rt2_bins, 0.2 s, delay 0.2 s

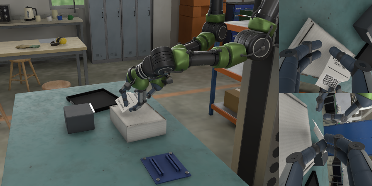R 557 -32 147, 90 38 -19, 21 -2 98, 0, tips 0 -5 144, 12 5 146, -12 5 145. L 634 58 135, 18 -25 -95, 55 -78 31, 14, tips 0 16 145, 12 -15 146, -12 -15 147. Base. Camera 977 989 562, -35 -86 -36, -92 38 -1

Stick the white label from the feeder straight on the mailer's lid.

0 128 128 128 128 128 128 255 128 128 128 128 128 128 128 128 128 128 128 128 128 128 128 226 128 128 128 128 128 128 128 128 128 128 128 128
